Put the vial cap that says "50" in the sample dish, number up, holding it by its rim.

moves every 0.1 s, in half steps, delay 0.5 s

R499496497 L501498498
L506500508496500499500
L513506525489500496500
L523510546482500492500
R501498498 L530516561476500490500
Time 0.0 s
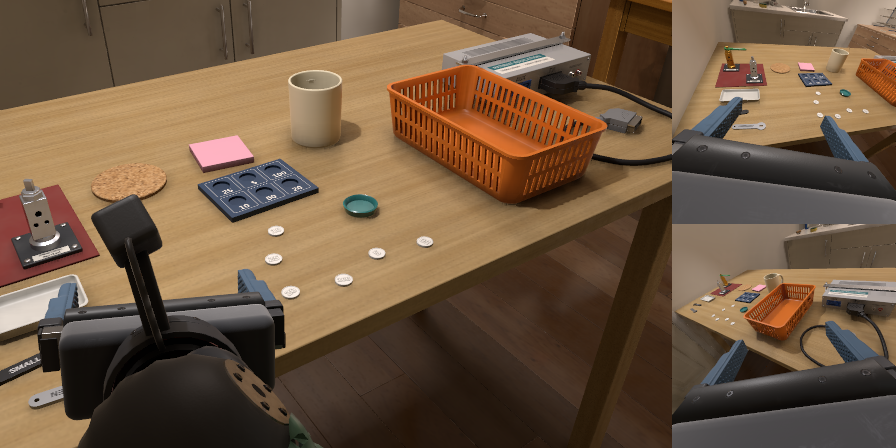C534 R627570444411531534535498593110e730606325 L469578342470532590595511528110e581618237

L534518568472500489500
L538522574468502487500
L540524577468502487500e472492571
L542526577468500487500e472488571
L540528577468500487500
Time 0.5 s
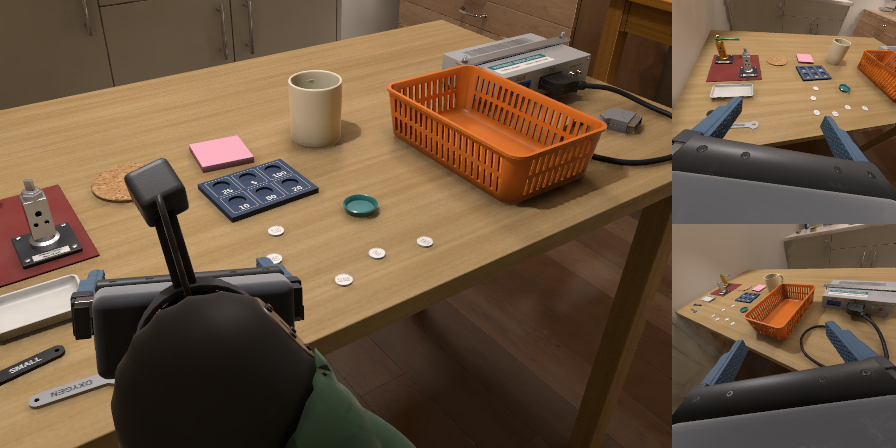C534 R627570444411531534535498593110e730606325 L472580350472542586596510527110e581618242

L542530577466502487500
L540534575466502487500
L541536573466500487500e475480574
L538538568468500487500e472480564
L532540557472502489500e463480549
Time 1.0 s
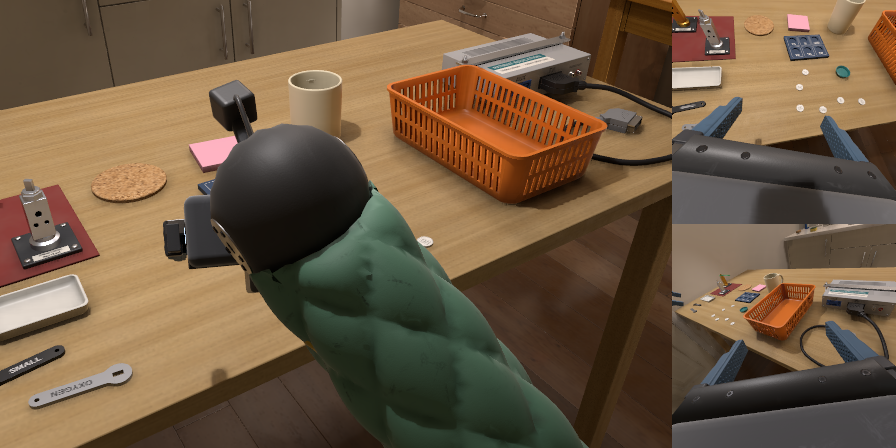C534 R627570444411531534535498593110e730606325 L483587370478567571597506524110e576617259

L526536547478502490500e468482538
L521532537483500494500e482486534
L515522524491500497500
L509510511
L501500503
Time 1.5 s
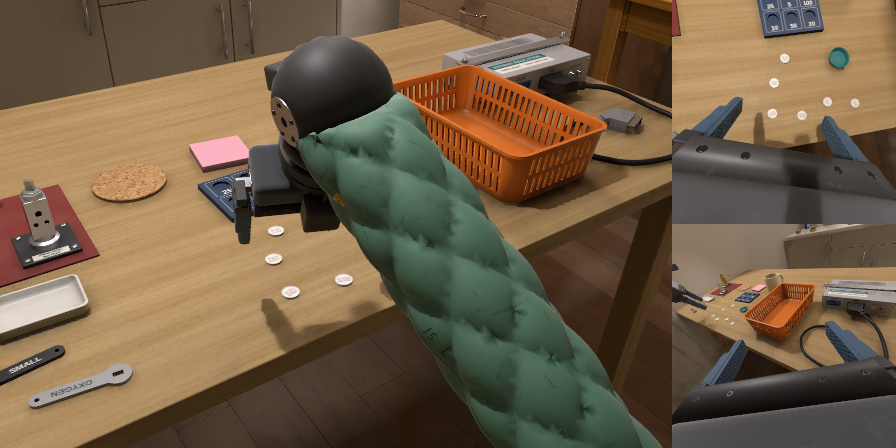C534 R627570444411531534535498593110e730606325 L493598390488587548598502522110e570612278

L501498498500500500500
L499498497
hold
hold
hold
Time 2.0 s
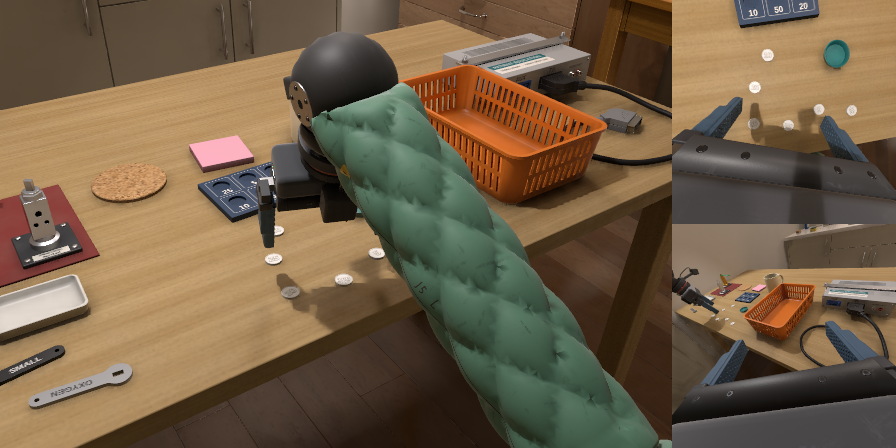C534 R627570444411531534535498593110e730606324 L497605398491592538598500521110e567609284

hold
L500494494
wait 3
L516496508500504500479e484500497
L537498516500506500460e489500496
L555500525501510498460e507498504
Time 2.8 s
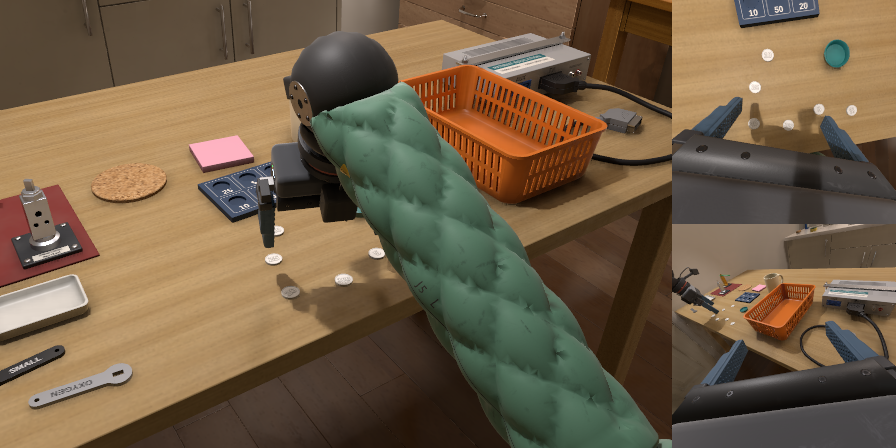C534 R627570444411531534535498594110e730606324 L497604398491592538598500521110e567609284

L568500531501512498460e503498503
L575504534500514500460e503500503
L577512534500514500464e498500499
L573518535503514499500e502500501
L562522529503512499500e506500502
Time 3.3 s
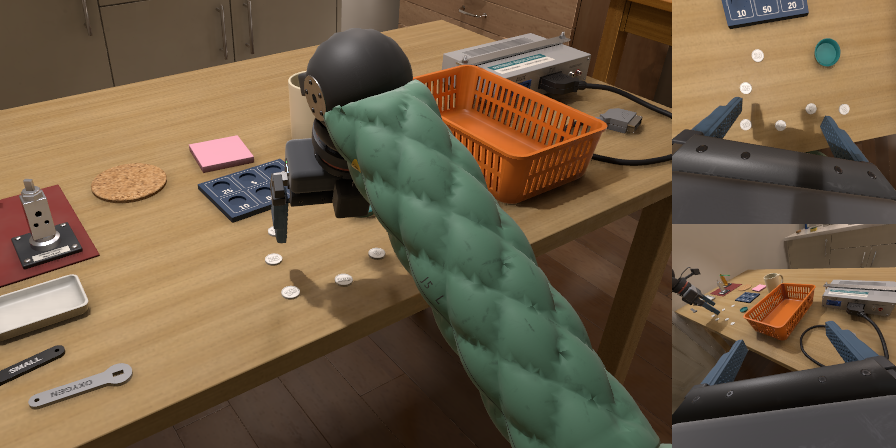C534 R627570444411531534535498593110e730606324 L502605400492592538598500519100e565609283

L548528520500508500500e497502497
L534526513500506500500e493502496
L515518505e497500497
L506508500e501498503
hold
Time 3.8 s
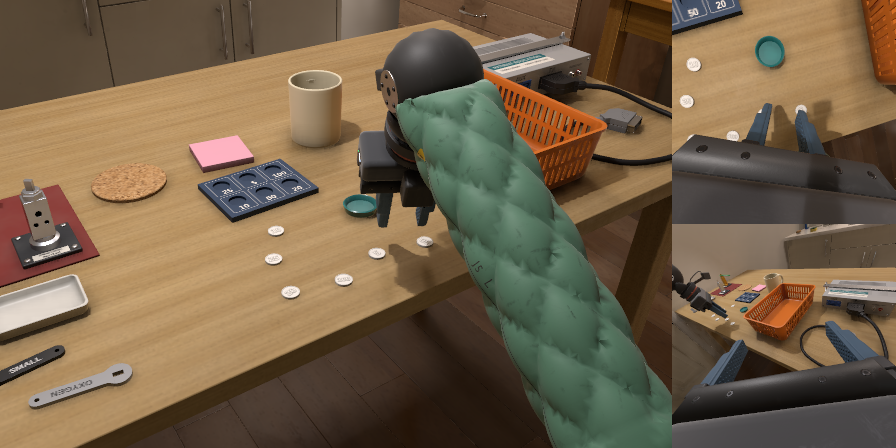C534 R627570444411531534535498594110e730606324 L521608410497592539600500506034e567610283

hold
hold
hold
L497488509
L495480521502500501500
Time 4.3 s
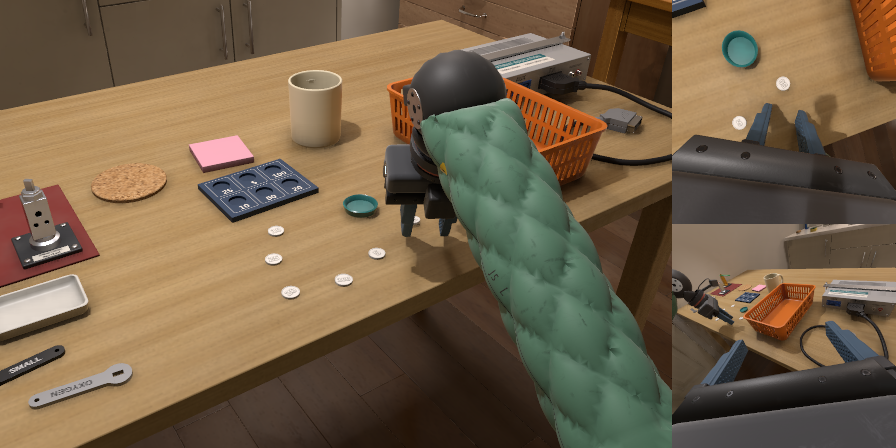C534 R627570444411531534535498593110e730606324 L527613413499592539600500503034e567610281

L492480535
L490488541502500501500
L491498539e484484535
L492508529503500499500
L495506515
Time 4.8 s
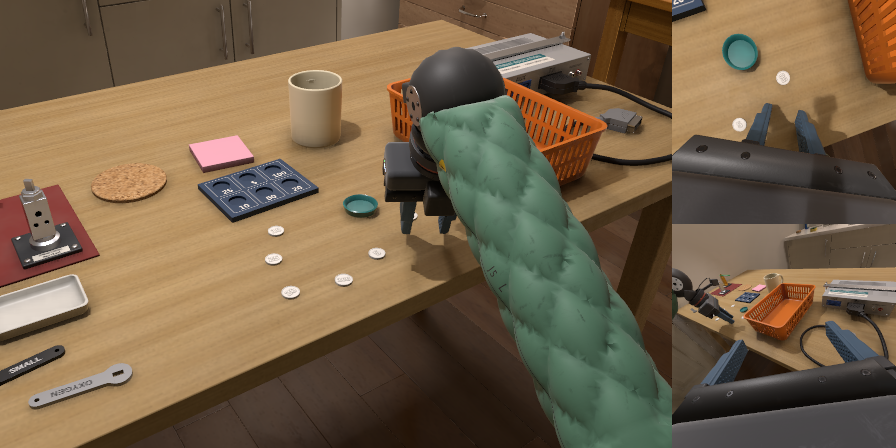C534 R627570444411531534535498593110e730606324 L527612414499592539600500503034e567610282

L499502504
hold
hold
hold
L497504509
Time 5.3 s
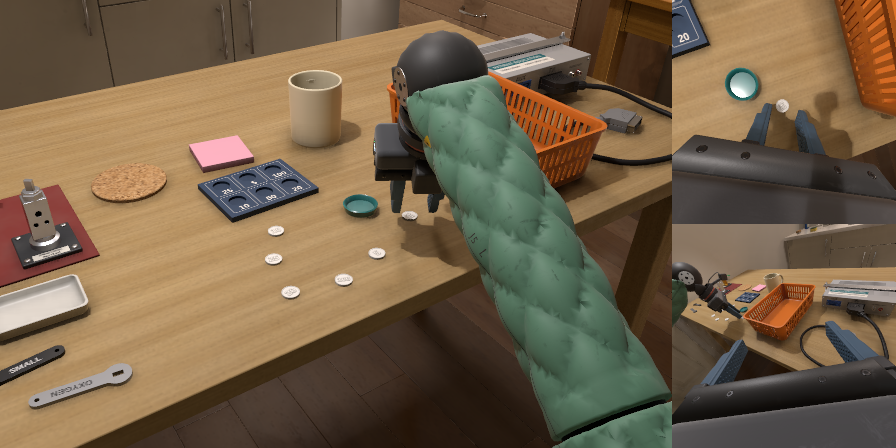C534 R627570444411531534535498594110e730606324 L525612424499592540600500503034e564607290

L496510520
L496510518
L498506506
L499506497
L499504496500500500496
L499502496
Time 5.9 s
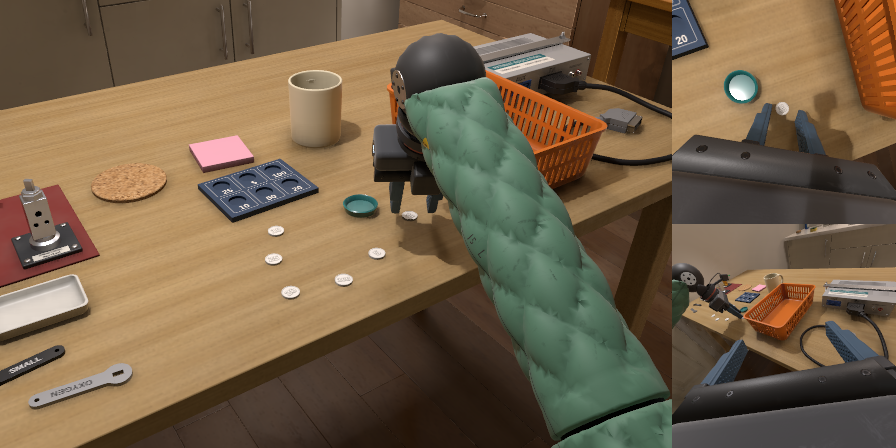C534 R627570444411531534535498593110e730606324 L525613425499591540600500503034e564606291

L499500497
L501500498500500500486
L501498498
L501498498
hold
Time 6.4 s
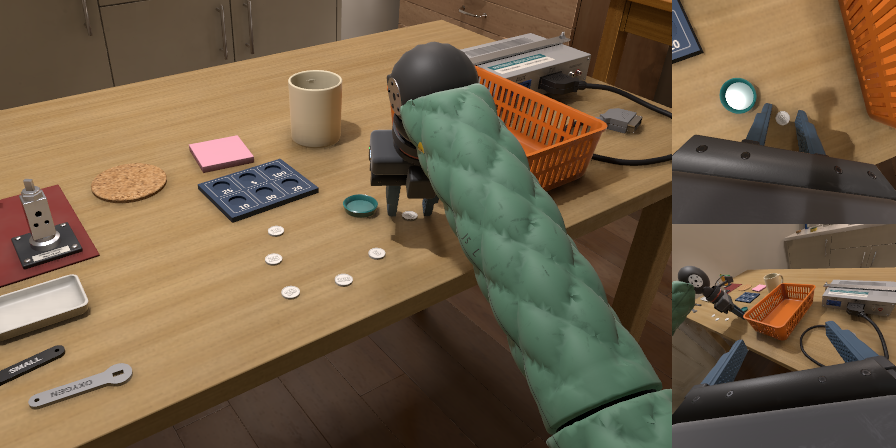C534 R627570444411531534535498594110e730606324 L524616427499592540600500503034e564606292

L499498497502500501496
hold
L501498498500500500500
L499496497
L496484499
L489472501502498501500
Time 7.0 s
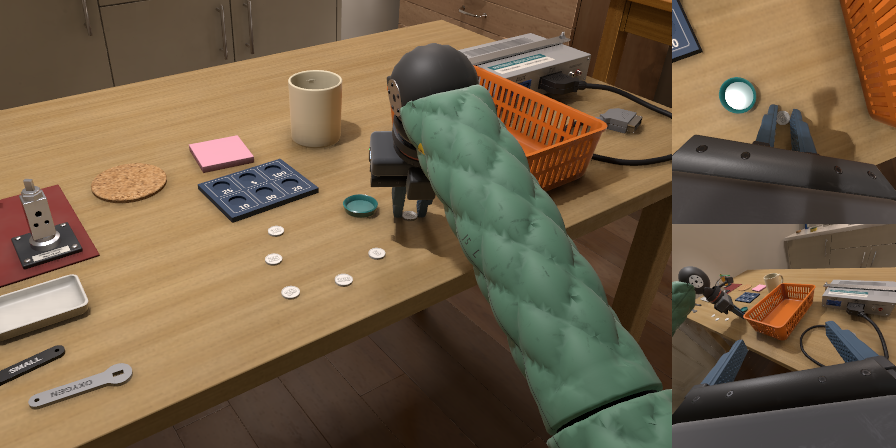C534 R627570444411531534535498593110e730606324 L524616427499592540600500503019e564606292

L477462505502496501500e480488521
L462466506502494501500e473484525
L448476510502494501500e470482526
L446488511502494501500e471482524
L451502509e473486516
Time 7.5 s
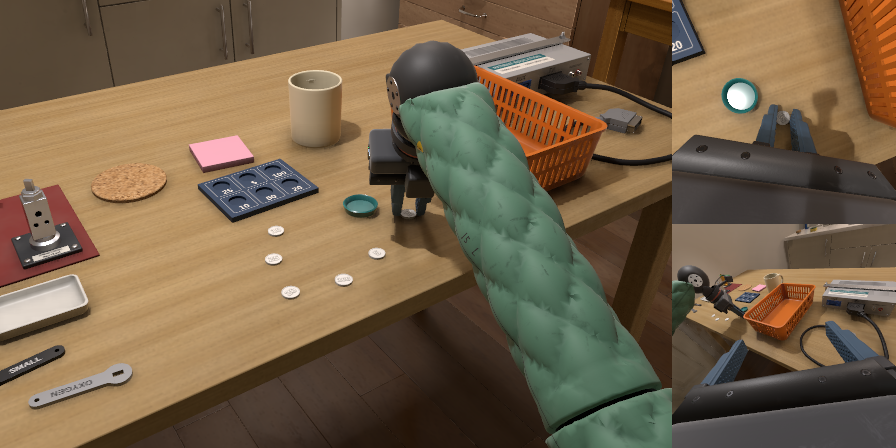C534 R627570444411531534535498594110e730606324 L523614427499591541600500503019e564606292

L466512506502496501500e482492511
L482508503
L494504500
L499500497500500500500
hold
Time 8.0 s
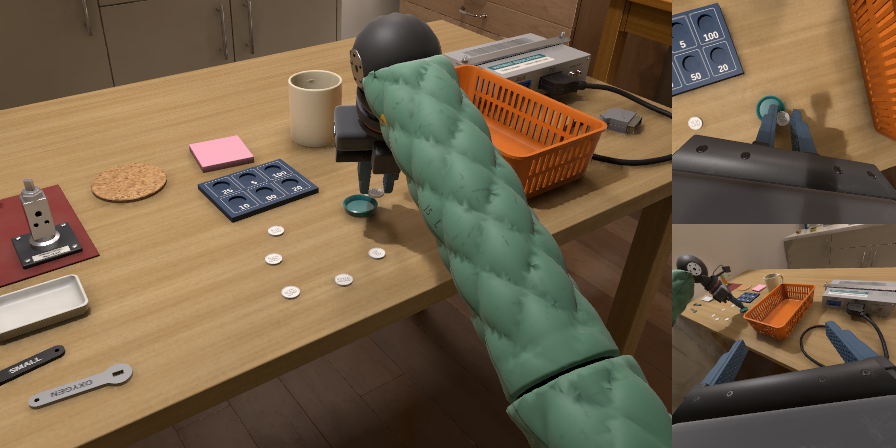C534 R627570444411531534535498593110e730606324 L512609430496591541600500508019e558602297

hold
hold
L499500497
L499504497
L501506496
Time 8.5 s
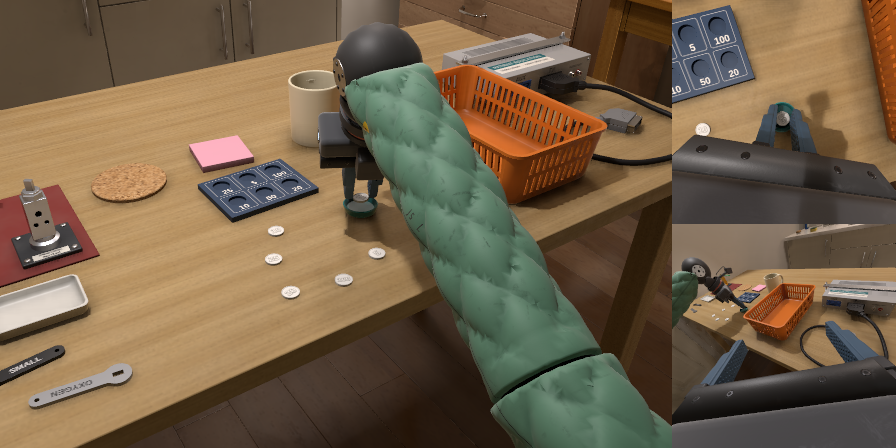C534 R627570444411531534535498593110e730606324 L508611431496591542600500509019e556602297

L501504496
hold
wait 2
L499496497500500500510
L499498497500500500505
hold
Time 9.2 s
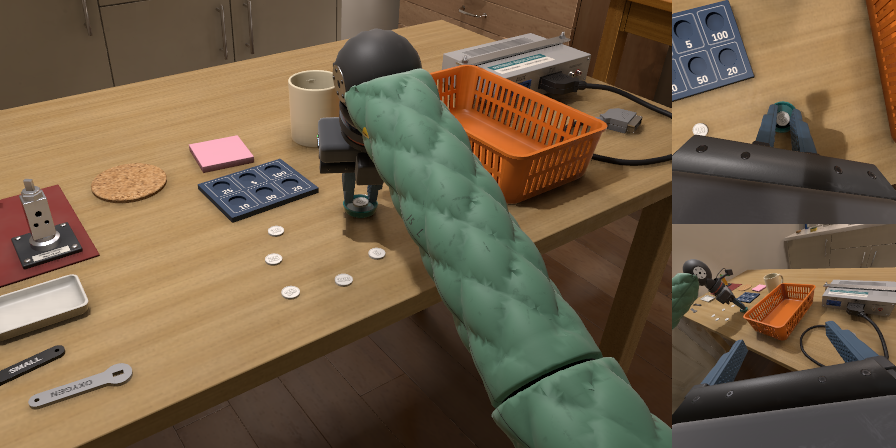C534 R627570444411531534535498593110e730606324 L508613431496591542600500509019e556602297

hold
L501496498
hold
L501486498
L499470496
L501452490500500500540
L502436482500500500540e490492509
L503424472500500500540e487494506
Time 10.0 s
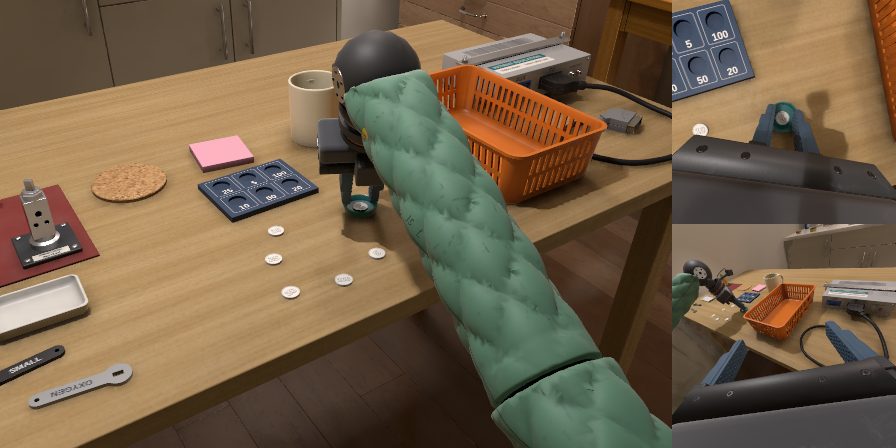C534 R627570444411531534535498593110e730606324 L508613431496591542600500509024e556602297

L503418461500500500540e489496503
L504422457501500498540e491498501
L503436459501500498534
L502456469
L501478484
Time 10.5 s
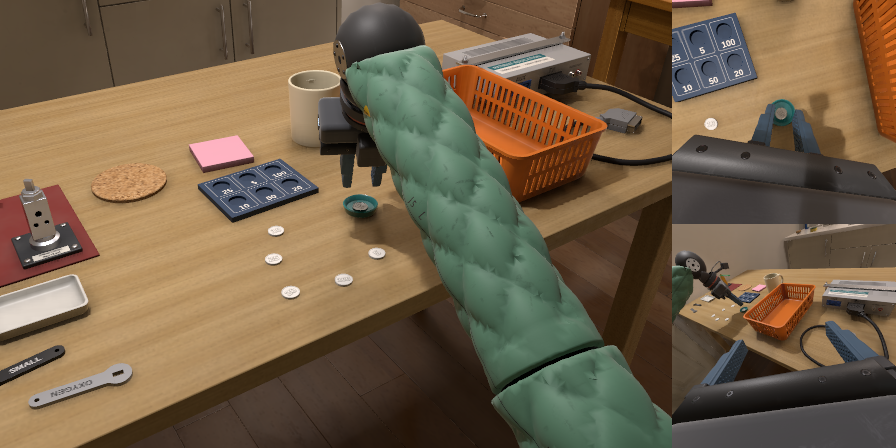C534 R627570444411531534535498594110e730606324 L509604429496591542600500509036e556601298

hold
hold
hold
hold
hold
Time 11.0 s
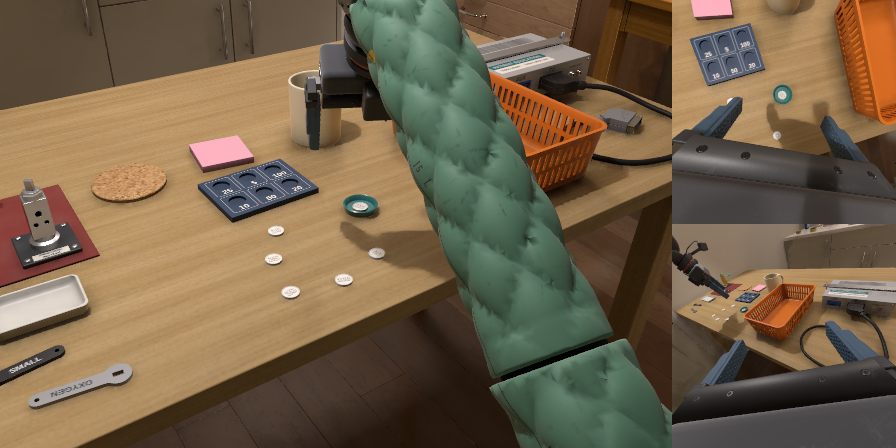C534 R627570444411531534535498593110e730606324 L509587420496591542600500509110e554601297

hold
hold
hold
hold
hold
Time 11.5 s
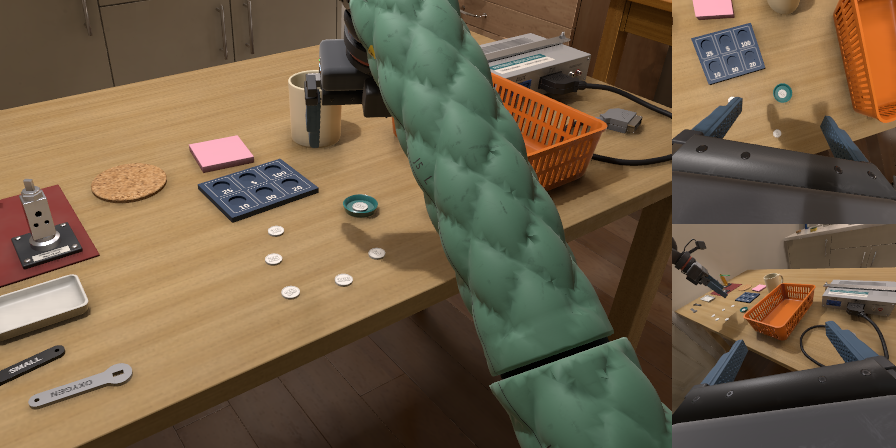C534 R627570444411531534535498594110e730606324 L509587420496591542600500509110e554601297

hold
hold
hold
hold
hold
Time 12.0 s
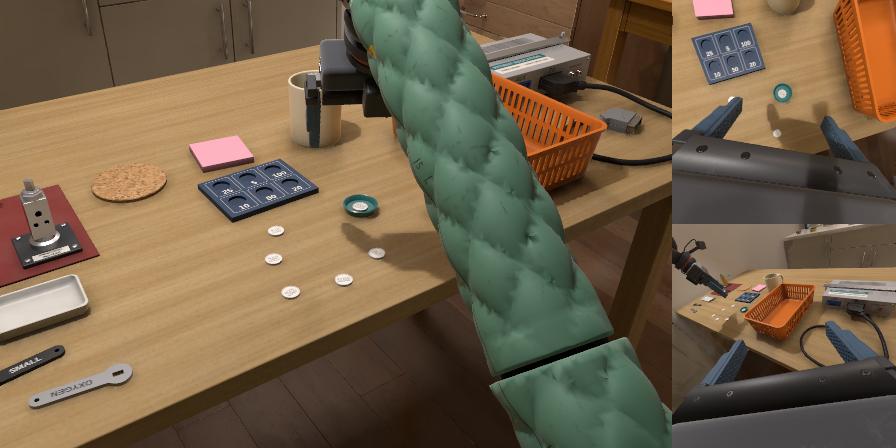C534 R627570444411531534535498594110e730606324 L509587420496591542600500509110e554601297

done
